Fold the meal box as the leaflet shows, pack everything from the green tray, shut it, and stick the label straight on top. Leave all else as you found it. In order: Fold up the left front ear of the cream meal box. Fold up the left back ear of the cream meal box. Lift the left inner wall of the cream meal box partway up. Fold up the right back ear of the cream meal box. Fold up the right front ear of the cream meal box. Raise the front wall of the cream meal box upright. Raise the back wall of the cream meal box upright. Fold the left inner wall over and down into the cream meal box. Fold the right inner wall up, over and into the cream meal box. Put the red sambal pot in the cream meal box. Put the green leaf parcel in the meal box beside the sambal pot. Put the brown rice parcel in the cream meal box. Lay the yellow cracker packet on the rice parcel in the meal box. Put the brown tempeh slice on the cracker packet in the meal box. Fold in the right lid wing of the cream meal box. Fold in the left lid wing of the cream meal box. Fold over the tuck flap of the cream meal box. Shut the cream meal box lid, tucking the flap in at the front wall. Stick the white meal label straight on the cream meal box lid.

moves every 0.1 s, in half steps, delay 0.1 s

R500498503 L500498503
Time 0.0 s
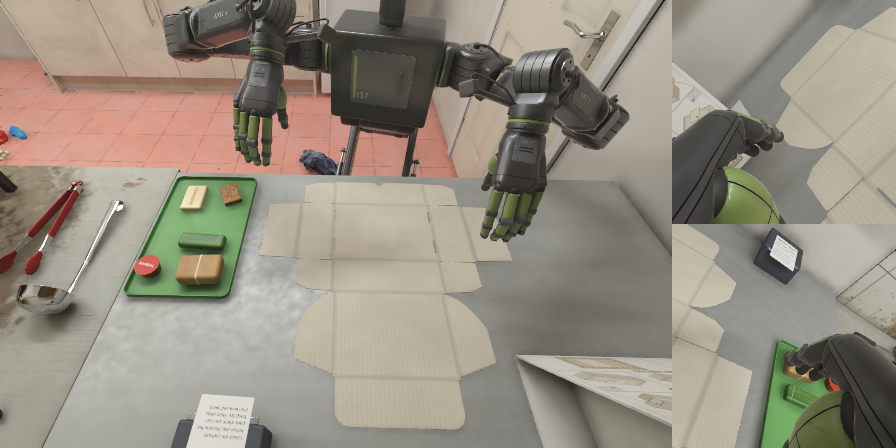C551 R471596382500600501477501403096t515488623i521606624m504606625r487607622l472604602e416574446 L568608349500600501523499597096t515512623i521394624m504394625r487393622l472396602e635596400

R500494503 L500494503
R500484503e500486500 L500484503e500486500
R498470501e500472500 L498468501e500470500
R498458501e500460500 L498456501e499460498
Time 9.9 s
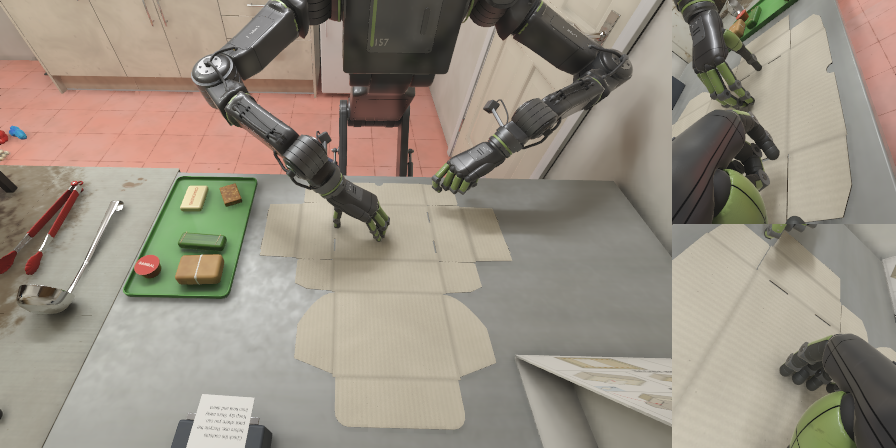C551 R514643368501600499599499490078t515500624i521593626m504593625r488594622l472594607e436587420 L570639393488599496595512530035t515488611i515418612m506456575r490460566l479461560e659592444

Rt500505500m500500501 L500508497
Rt500510501i500496501m500498501 L500508497
R494530502t500515501i500493501m500497501 L499508498
Rt500513501i500494501m500497501 L499508498
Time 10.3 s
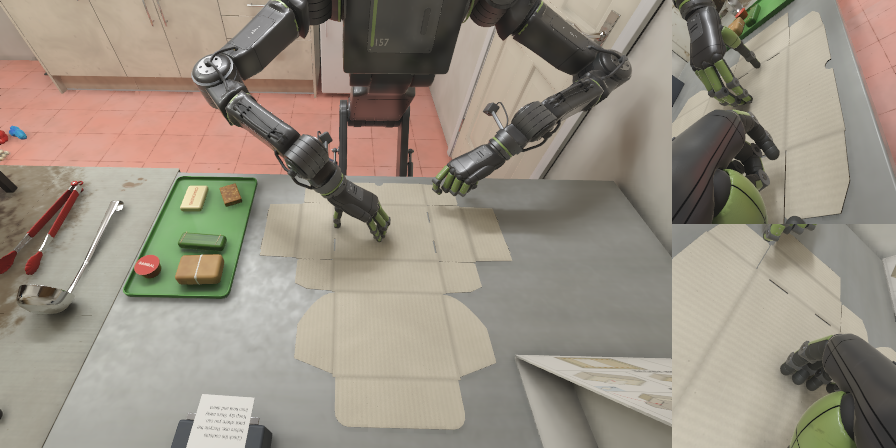C551 R514643368501600499599499490079t516499624i521594626m504592625r488594622l472594607e436586420 L570641393488599496595512530035t515488611i515418612m506456575r490460566l479461560e659592445

L499508498
Ri500495500 L499508496
Rt500511500r500494500l501496502 L499508496
Ri499496500 L499508498
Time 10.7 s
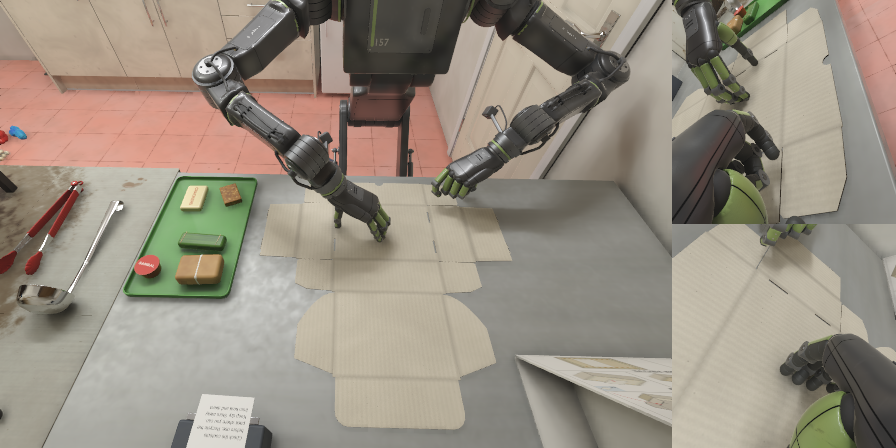C551 R515643368501600499599499490078t516500624i521593625m505592625r488592622l472593608e437586420 L570643393488599496595512530035t515488611i515418612m506456575r490460566l479461560e658593445

Rt499509501i499497501 L499508498
Rt499507501i499498501m499498501 L499508498
Rt499506501i500499501m499499501 L500508497
Rt499505501i500499500m500500501r500505500l500504498 L500508497
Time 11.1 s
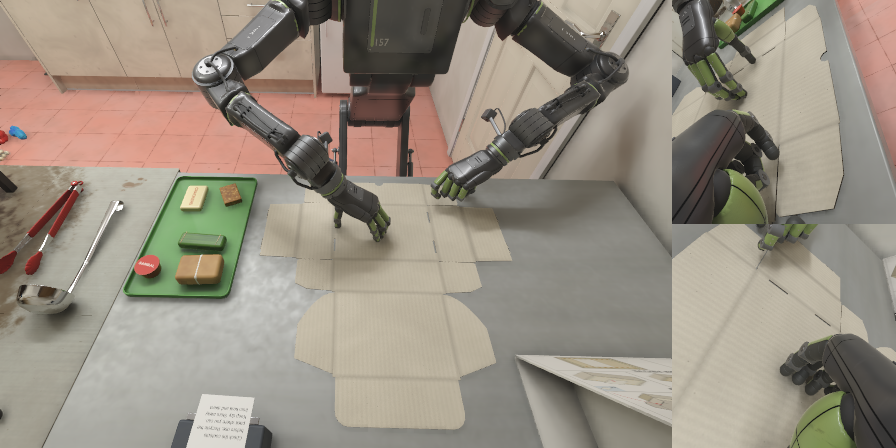C551 R515643368501600499599499490078t516500624i521593626m504592625r488588622l473590609e437587420 L570645393488599496595512530035t515488611i515418612m506456575r490460566l479461560e658593445

Rt500507501i500498500 L498508497
Rt500509501i500496500m500499501 L498510497
Rt500512500i500495500m500498500r500502500 L500508497
L499500498
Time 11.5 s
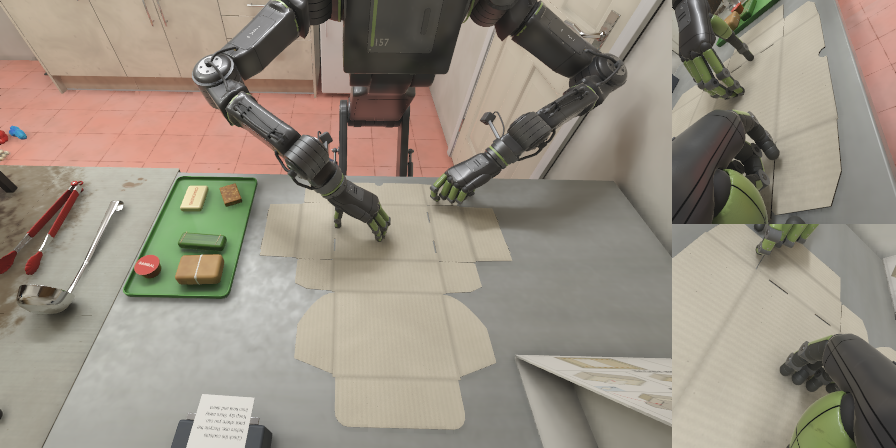C551 R515643368501600499599499490078t516500625i521593626m505592625r488593622l473594607e437586420 L570646392488599496595512530035t515487610i515418612m506456575r490460566l479461560e658594445

Rm499496500r500494500l500495502
hold
hold
Lt501500501
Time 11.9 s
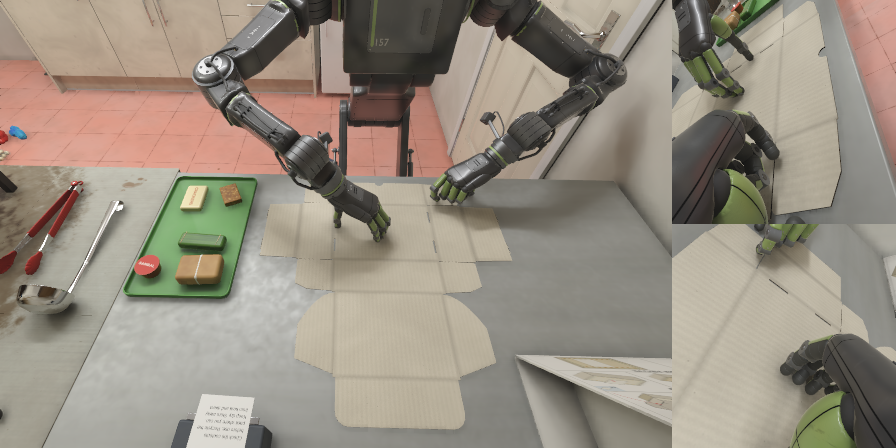C551 R514643368501600499599499490078t516500624i521593625m504592624r488588622l473590609e437586420 L570646392488599496595512530035t515488611i515418612m506456575r490460566l479461560e658594445

hold
Rt500511501m500497501
Rt499508501i500497501m500498501
R494530505t499507501 L494502499
Rt499505501i500498501 L490502497
Rt499504501i500498500m500500501r500506500l500506498 L490502497500502500500
Ri500499500m500501501 L492502496
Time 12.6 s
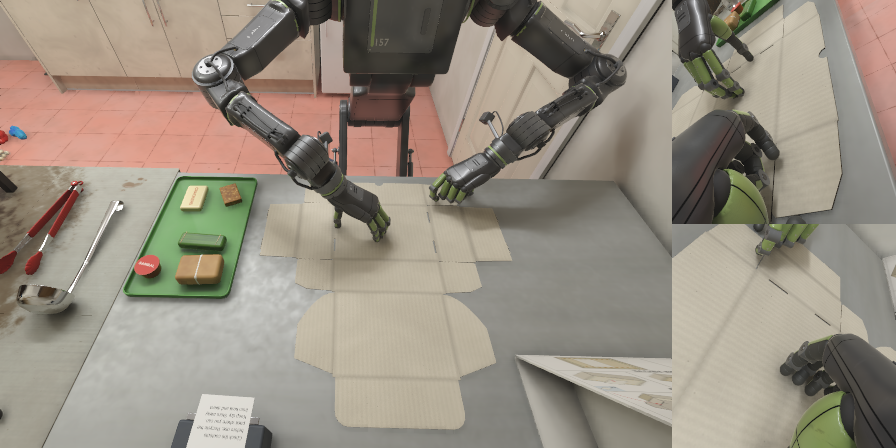C551 R514643368501600499599499490077t516500624i521593626m504591625r488587622l473589609e437586420 L569646392489599496595512530035t515488611i515418612m506456575r490460566l479461560e657595444

R492532503l500504499 L490502497
Rt499505500i500498500 L489502499
Rt499507500m500500501 L489502499
Ri499497500 L499500498500500500500
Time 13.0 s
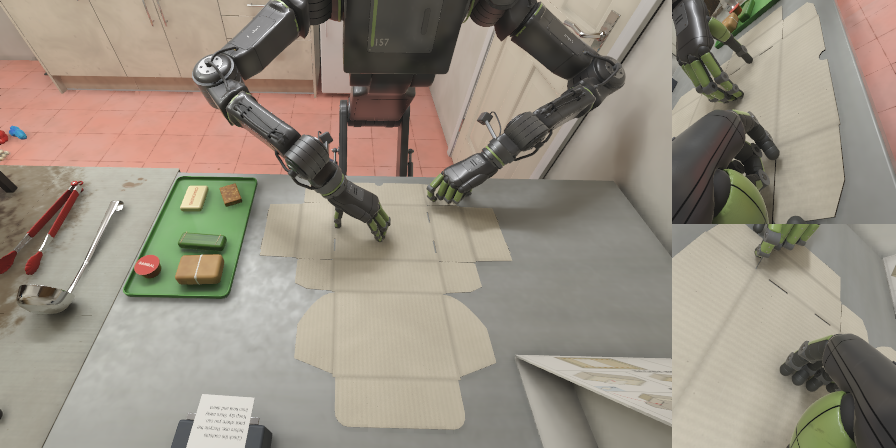C551 R515643368501600499599499490077t516500624i521593625m504591625r488593622l473595607e437587420 L568646392489599496595512529036t515489611i515418612m506456575r490460566l479461560e656595443

Lt500499500
Lt500499500
hold
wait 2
Rt499506501 L496502495502500503500
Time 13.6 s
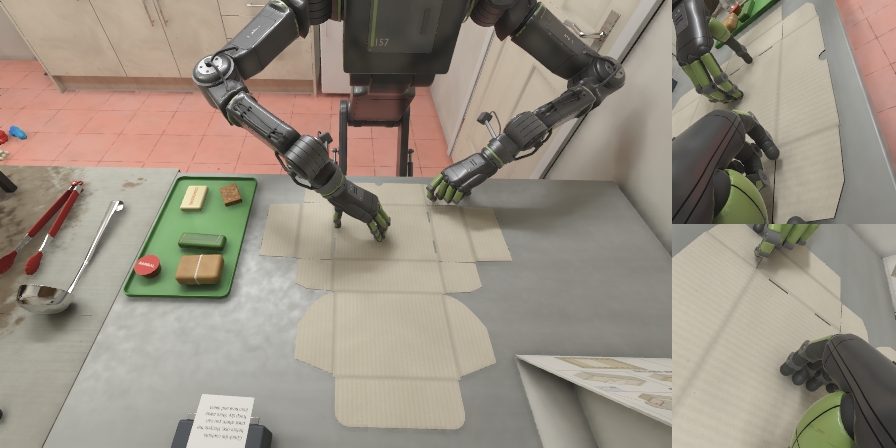C551 R515643368501600499599499490078t516500624i521593625m504592624r488593622l473594607e437587420 L568646392489599496595512529036t515488611i515418612m506456575r490460566l479461560e657595443

Rt499505501i500498501 L494500495
Rt499504501m500501501 L494496495t500499499
L492490496
Rt499503500i500499500 L492482496t500498499
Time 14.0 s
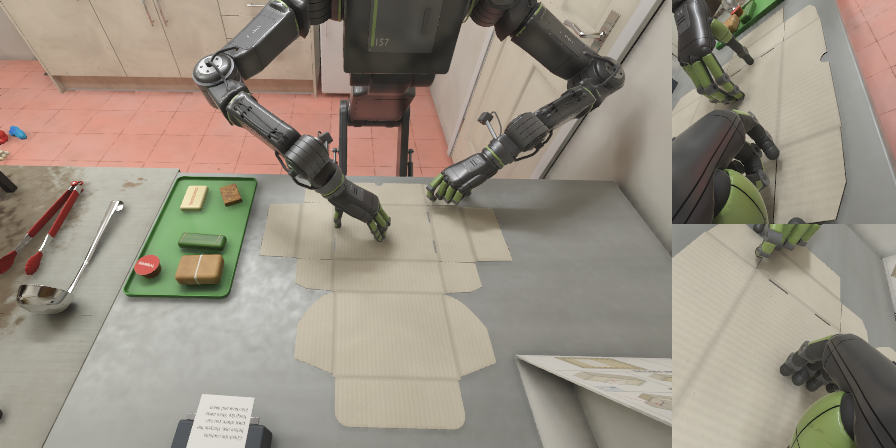C551 R515643368501600499599499490077t516500624i521593626m504591625r488593622l473594607e437587420 L568646392488599497595512530037t515489611i515418612m506456575r490460566l479461560e656595443

Rt499504500 L489474496
Rt499506500i500498500m500500501 L485468497t500497499
Rt499505500 L479464499t500496499
R494532505502498503500m500501501 L473464498
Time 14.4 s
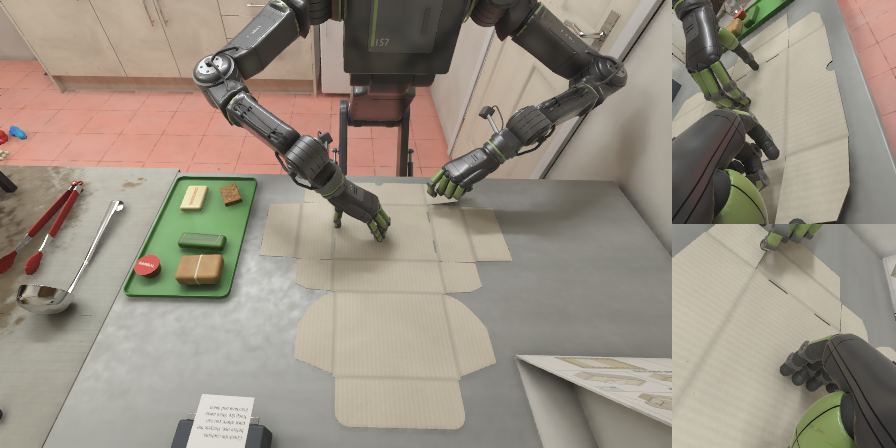C551 R515643368501600499599499490078t516499624i521593625m504591625r488593622l473594607e437587420 L567641392488599497595512530038t515490612i515418612m506456575r490460566l479461560e656594442

Rt499504501i500499500 L468462497t500495498
L458464497t500494498
Rt499504501 L452468496
R491532504 L448476497t499494499
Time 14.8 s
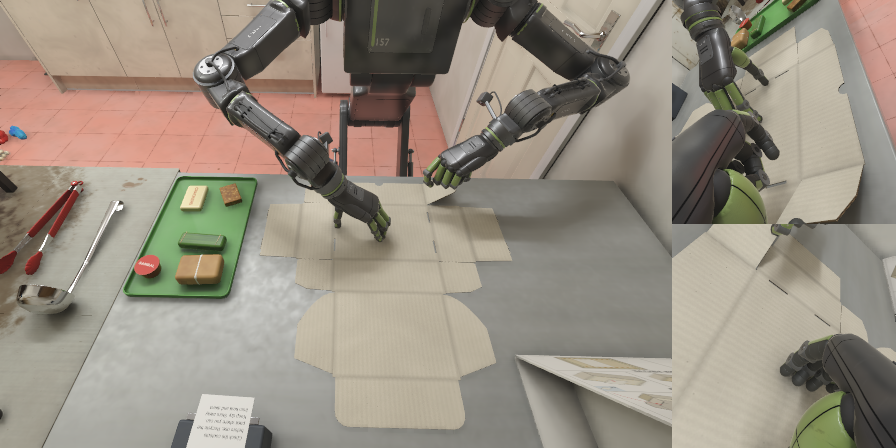C551 R515643368501600499599499490078t516499624i521592625m504590625r488593622l473594607e437587420 L561632392488599497595512530036t516489610i515418612m506456575r490460566l479461560e653593436

Rt499503500 L445486497
L443496498
Ri500499500 L446506496500498503500t499499501
L454520495499498508500t499501502
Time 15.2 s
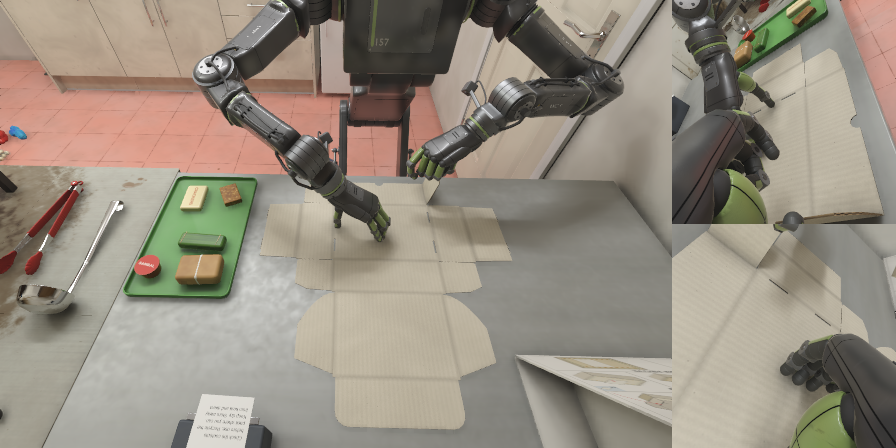C551 R514643368501600499599499490078t516500624i521593625m504592624r488593622l473594607e437587420 L550628392488599497595513530031t516483608i515418612m506456575r490460566l479461560e645595428

L458532494497500512500t498503503
L459548496497500510500t498506504
L455548497497500510500t499504502
L456548498495500514500t500503501
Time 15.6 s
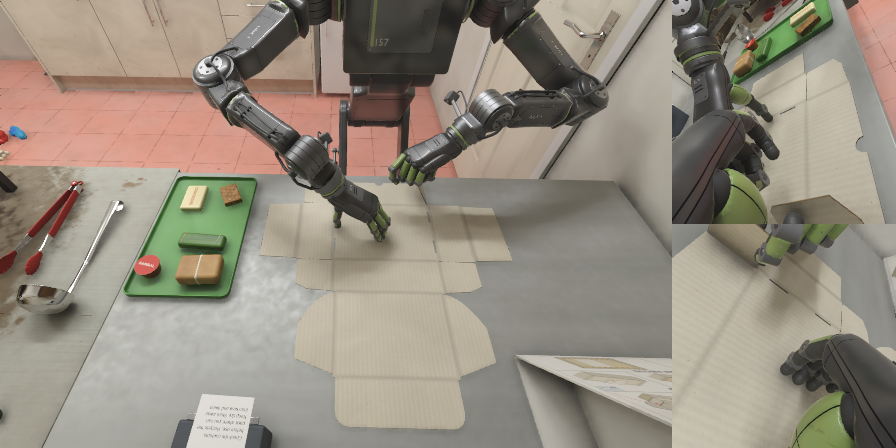C551 R514643368501600499600499490078t516500624i521593625m504592624r488593622l473594607e437587420 L541633391482598495594519530033t514485611i515418612m506456575r490460566l479461560e641601428

L464546500494500515500
L480528500496500511500t500502500
Lt500501500
L500502497
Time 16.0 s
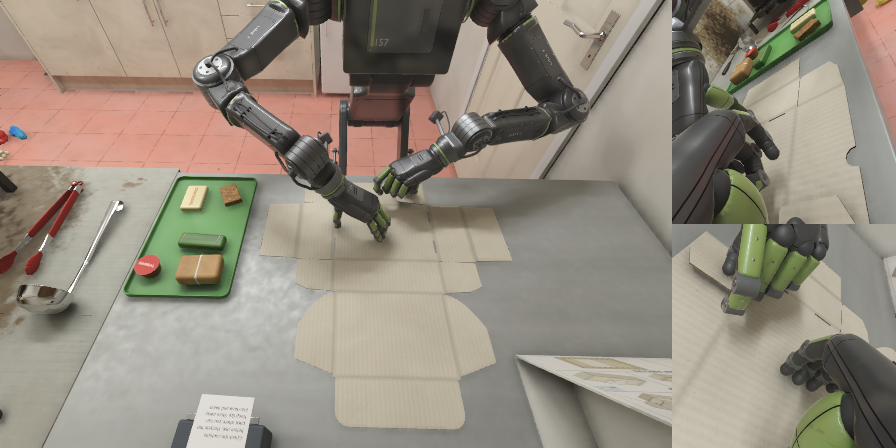C551 R515643368501600499600499490078t516499624i521593625m504592624r488593622l473594607e437587420 L534642392473596492592528529036t514489612i515418612m506456575r490460566l479461560e638608431

hold
L502498499502498499500t501500499
L513480497502500493500
L529460498503500488500
L542456498503500490500t500499500
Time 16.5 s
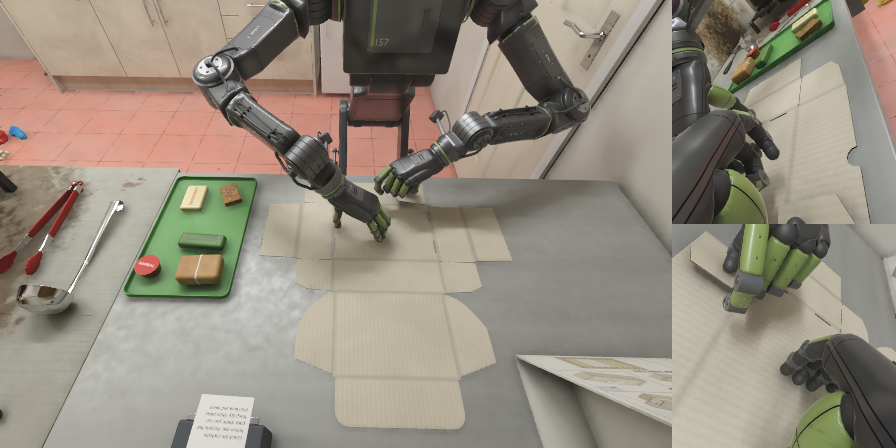C551 R514643368501600499600499490078t516499624i521593625m504592624r488593622l473594607e437587420 L536639391476597493592525529036t515488611i515418612m506456575r490460566l479461560e639605430

L549462498504500495500
L554466494
L551464488500500497500
L545456470502500496500
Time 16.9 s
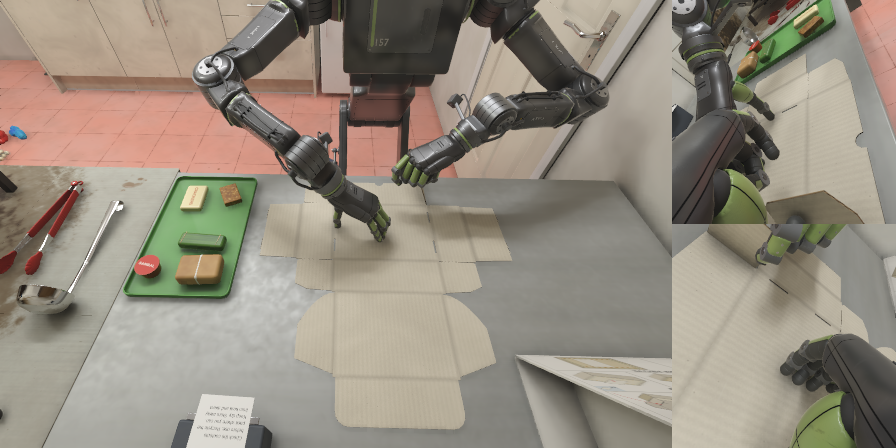C551 R515643368501600499600499490078t516499624i521593625m504591624r488593622l473594607e437587420 L546632391480598494593521530035t515487611i515418612m506456575r490460566l479461560e645599431

L539454455504502495500
L544474436502504493500
L551502425
L552516417502504496500
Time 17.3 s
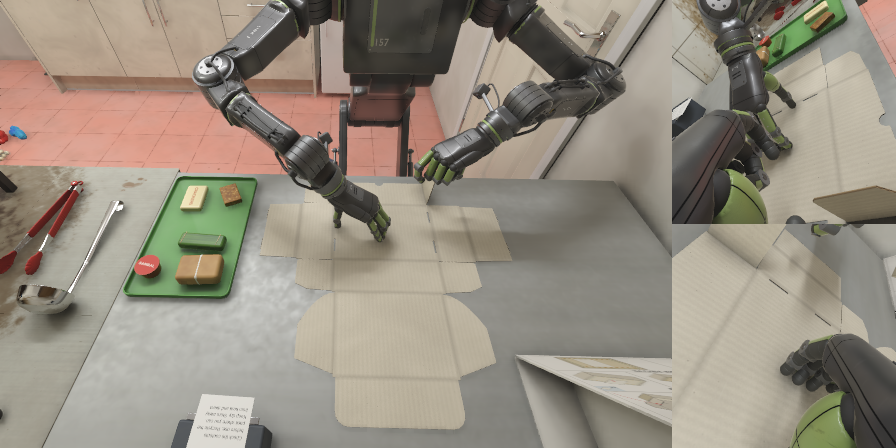C551 R515643368501600499600499490078t516499624i521593625m504591624r488593622l473594607e437587420 L557625380484599496594517529035t515487611i515418612m506456575r490460566l479461560e648592430

L550522414e484494479
L536526412500500497500
L523532409
L514534406500498497500
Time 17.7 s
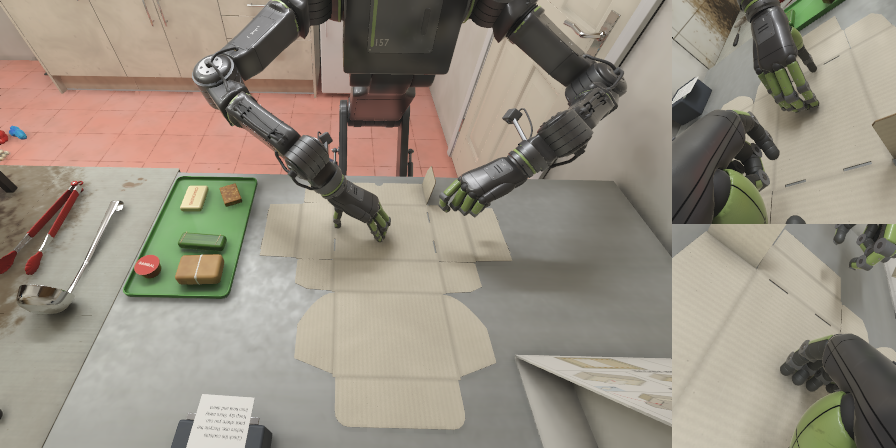C551 R515643368501600499600499490078t516499624i521593625m504591624r488593622l473594607e437587420 L567630362485599497595515528035t515487611i515418612m506456575r490460566l479461560e642593424

L512536407
L509538413500496497500
L506540422
L500546450
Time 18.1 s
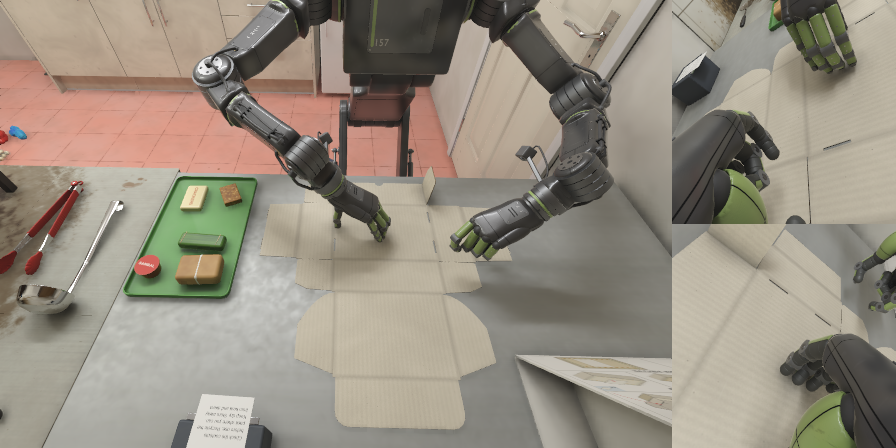C551 R515643368501600499600499490078t516499624i521593625m505591624r488593622l473594607e437587420 L570638342487599498595513529035t515487611i515418612m506456575r490460566l479461560e628593414

L497546477
L497530492
L499508498499498498500
L500500500
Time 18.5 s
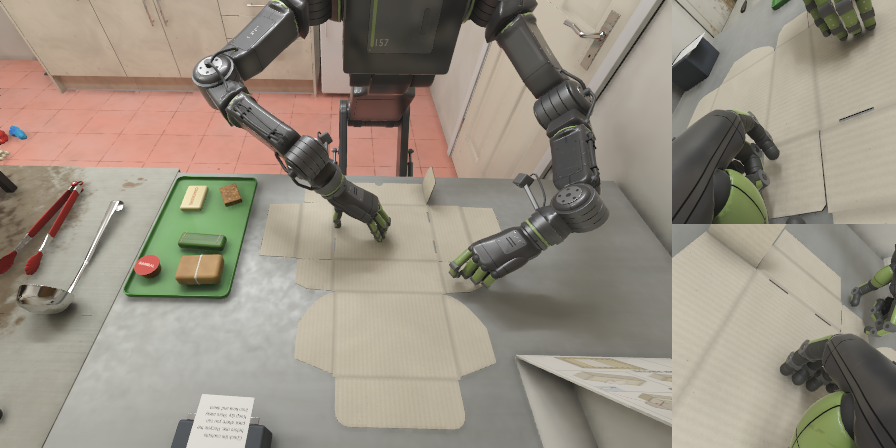C551 R515643368501600499600499490078t517499624i522593625m505591624r488593622l473594607e437587420 L570645338487599497595513530035t515487611i515418612m506456575r490460566l479461560e623595413

hold
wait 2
L499500498
hold
L499500498
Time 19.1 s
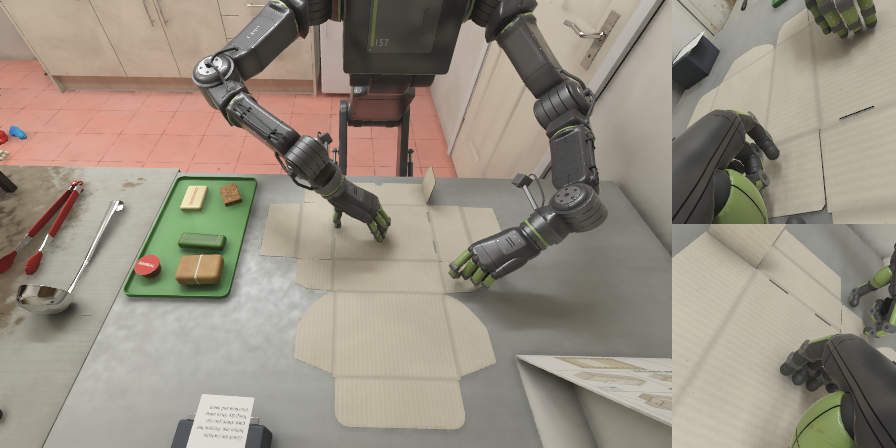C551 R515643368501600499600499490078t516499624i522593625m505591624r488593622l473594607e437587420 L570646338488599497594512530035t515487611i515418612m506456575r490460566l479461560e623595413

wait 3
L497502500
L498506501
L500508500
L500508500
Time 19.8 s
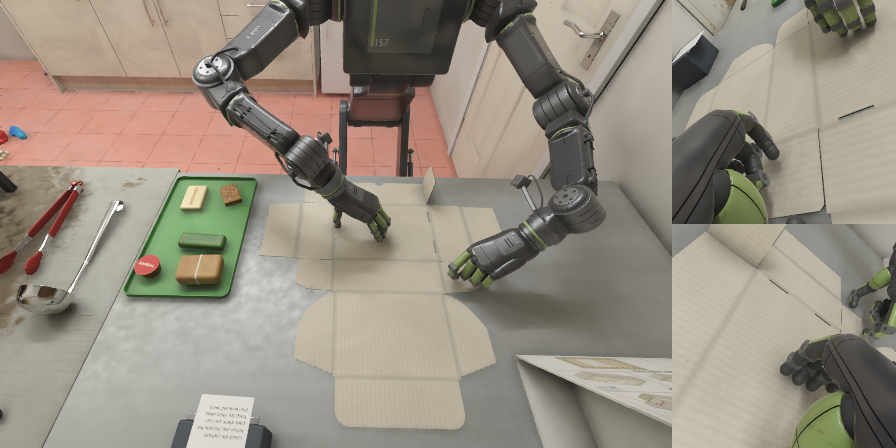C551 R515643368501600499600499490078t516499624i522593625m505591624r488593622l473594607e437587420 L570647338488599497594513530035t515487611i515418612m506456575r490460566l479461560e623595413

L500508500499500498500
L500500500500500500500
hold
Lt500501500
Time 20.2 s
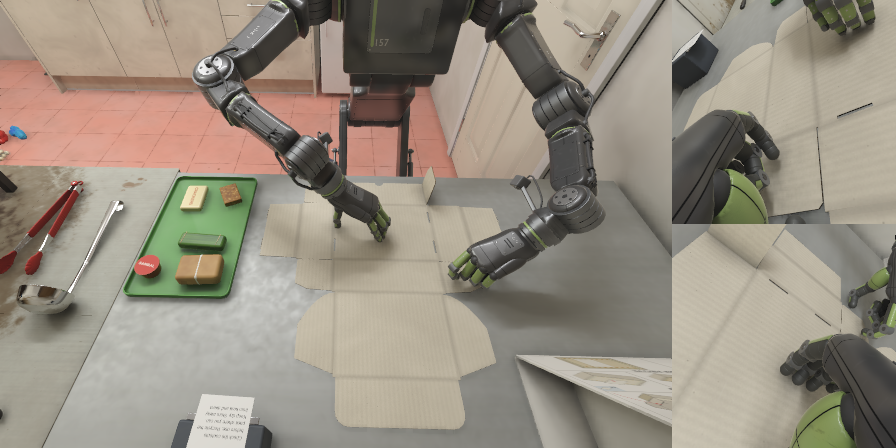C551 R515643368501600499600499490078t516499624i521593625m505591624r488593622l473594607e437587420 L570647338488599497594513530035t515487611i515418612m506456575r490460566l479461560e623595413

Lt500501500
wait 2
L497500500t500501501
L494500499
L492500499499500498500
L490500500
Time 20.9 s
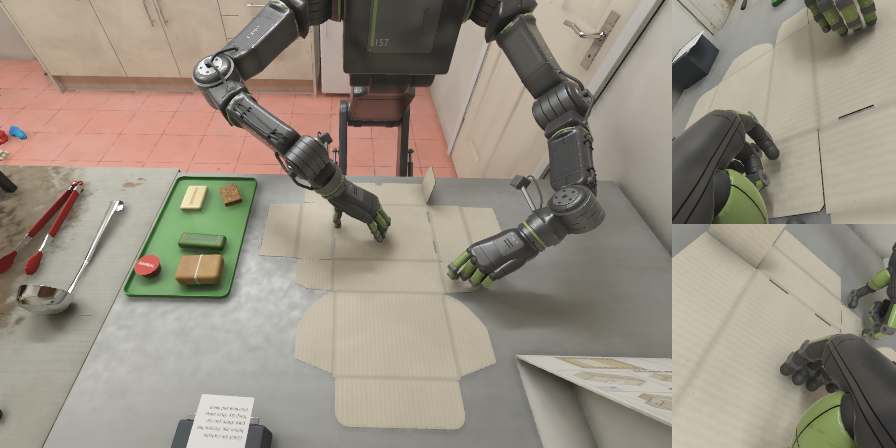C551 R515643368501600499600499490078t516499624i521593625m505591624r488593622l473594607e437587420 L569647338488599497595512530036t515488611i515418612m506456575r490460566l479461560e623595413

L490500500
L490502500
L491502502
L500500500t501499500
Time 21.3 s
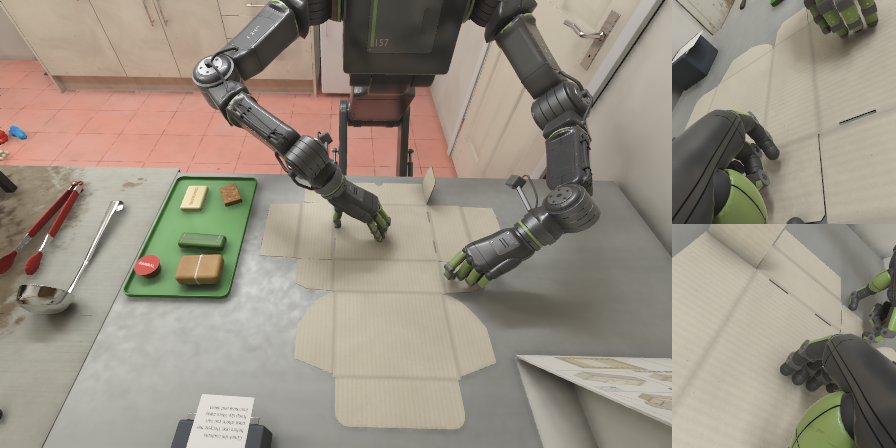C551 R515643368501600499600499490078t516499624i521593625m505591624r488593622l473594607e437587420 L568647338489599496595512530036t515489611i515418612m506456575r490460566l479461560e622596413

hold
hold
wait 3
L496502501
L494500502498502501500
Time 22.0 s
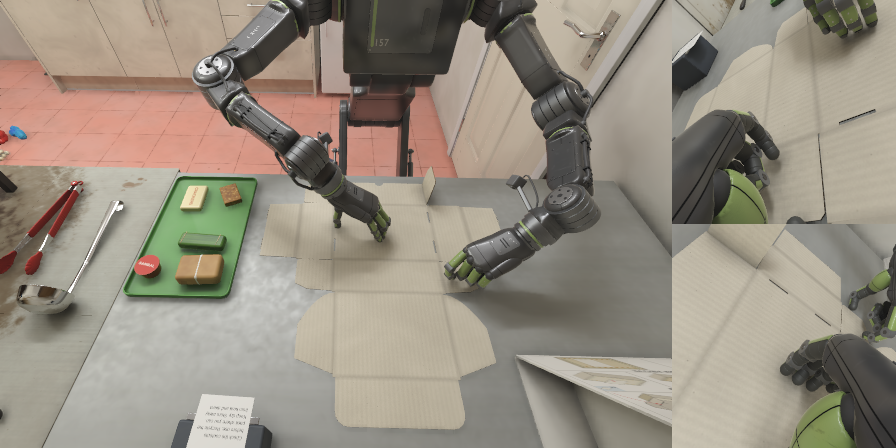C551 R515643368501600499600499490078t516499624i521593625m505591624r488593622l473594607e437587420 L568647338488599496595512530036t515488611i515418612m506456575r490460566l479461560e622596413

L492494503
L491488502
L490480500t502498499
L490474500
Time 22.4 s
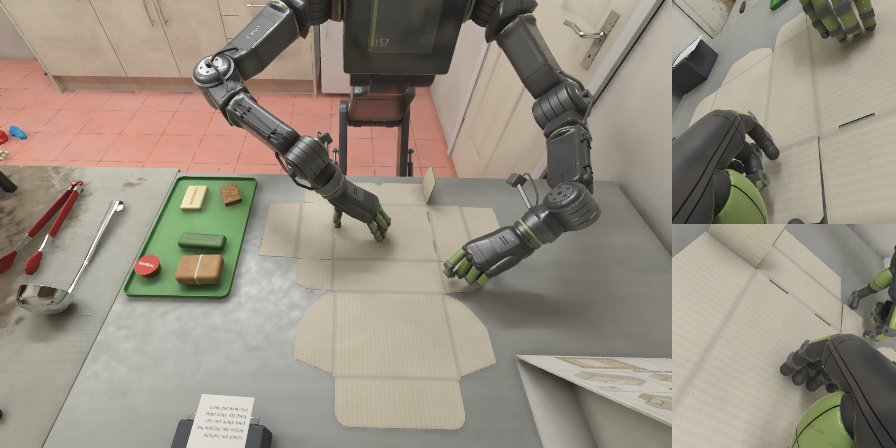C551 R515643368501600499600499490078t516499624i521593625m505591624r488593622l473594607e437587420 L567645338488599496595513529037t514489612i515418612m506456575r490460566l479461560e623595413

L484470499
L480466500t502497498
L471462502t502496498
L466460501
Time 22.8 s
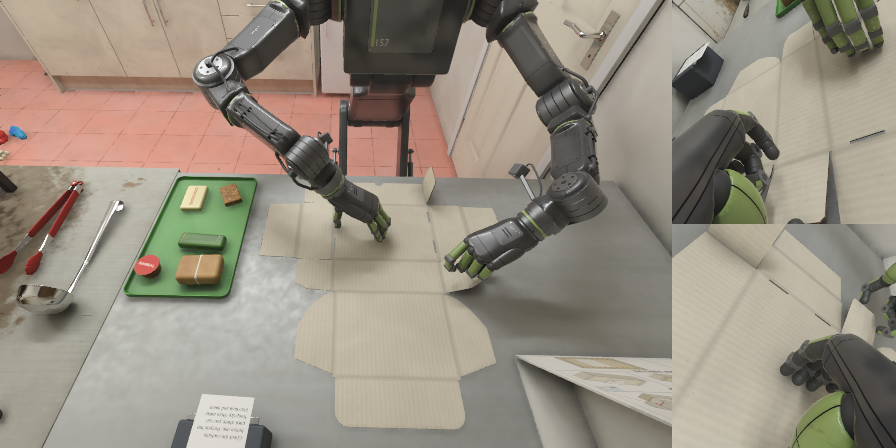C551 R515643368501600499600499490078t516499624i521593625m505591624r488593622l473594607e437587420 L566639338488599496595513529037t515489611i515418612m506456575r490460566l479461560e624593412

L458464502
L451468502
L446476501t502497500
L443484501
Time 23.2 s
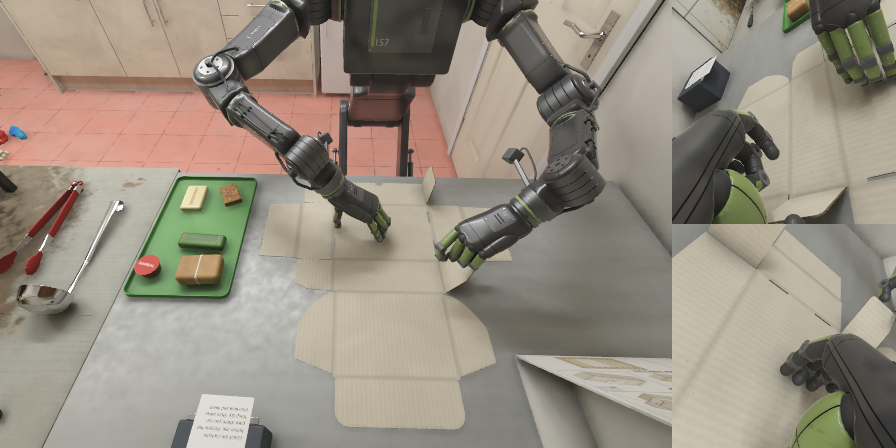C551 R515643368501600499600499490078t516499624i521593625m505591624r488593622l473594607e437587420 L558630338488599496595513529034t515486609i515418612m506456575r490460566l479461560e622590410

L443494501t502499501
L444504500500500503500t502500502
L452518499498498507500t502502502
L456528498497498512500t501502502
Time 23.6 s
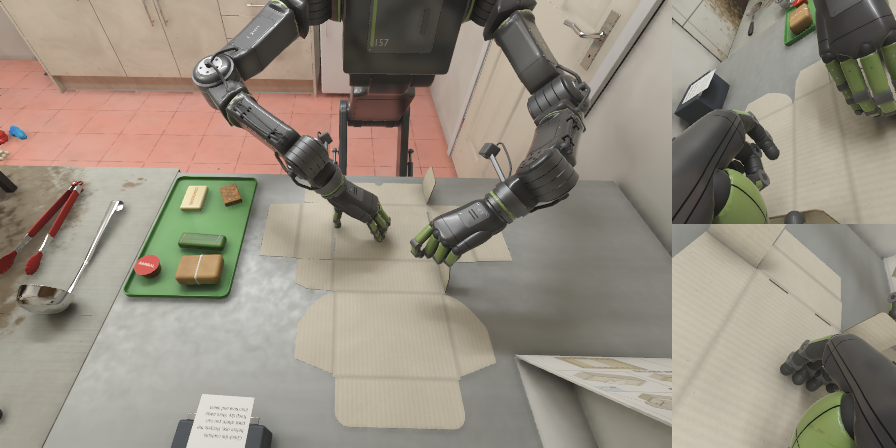C551 R514643368501600499600499490078t516499624i521593625m505592624r488593622l473594607e437587420 L545630338486599495594515529033t517486611i515418612m506456575r490460566l479461560e614591408

L459536499497500512500t500502501e478524504
L456544498497500510500t499502501e472522503
L457550500496500511500t498501500
L466546501495500514500t498501500
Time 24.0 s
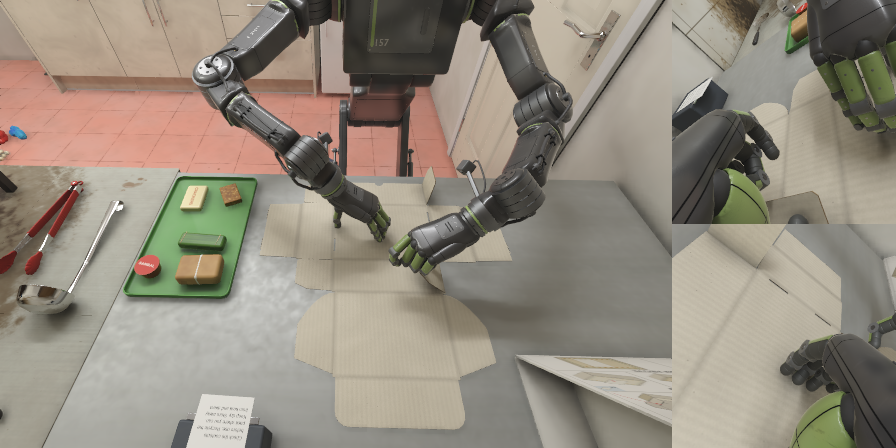C551 R514643368501600499600499490078t516499624i521593625m505592624r488593622l473594607e437587420 L537638338479598494593522529035t517488612i515418612m506456575r490460566l479461560e610594408

L480530500496500511500
Lt499500500
hold
hold
hold
